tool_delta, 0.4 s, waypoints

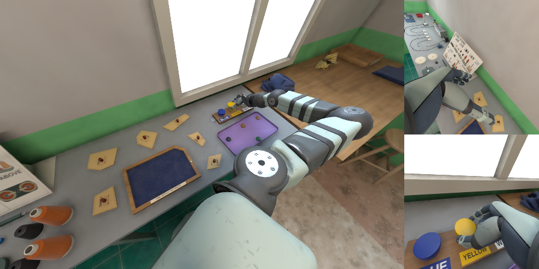R 175 525 595, -60 79 14, 24 1 97, 24, tips 13 14 104, 12 63 105, 6 38 53, -9 36 47. L -399 81 97, 7 56 82, 89 -40 20, 81, tips 13 10 103, 18 -89 104, 3 -89 105, -11 -90 102. Base. Head -50 54. Camera 587, 0 81 59, 100 0 0

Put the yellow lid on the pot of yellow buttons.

R484509498500500500485t501515498i502484497m500500500r500500500 L500500500500500500500 B500500500
